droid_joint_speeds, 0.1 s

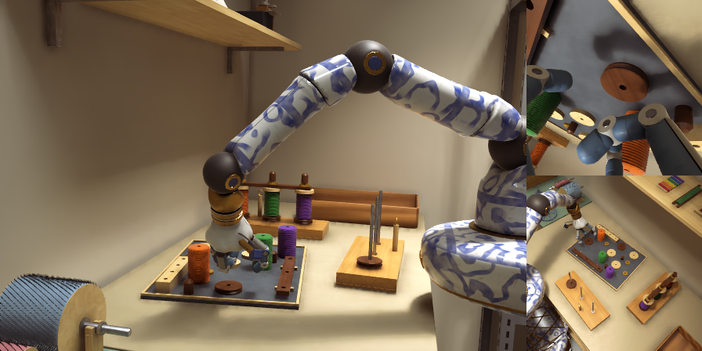R joints -20 60 7 73 -38 61 24, 600 118 833, 8 -46 -88, 92 37 -11, 66, tips 0 -50 140, -18 -10 99, -45 26 147. Torso joints 553. Base. Camera 258 1121 1189, 27 -95 -14, -96 -27 2

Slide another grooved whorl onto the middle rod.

[-0.08, 0.15, -0.01, -0.17, -0.12, 0.06, -0.23, 0.53, 0.000, 0.000, 0.000, 0.000, 0.000, 0.000, 0.000, 0.000, 0.000, 0.000, 0.000, 0.000, 0.00]
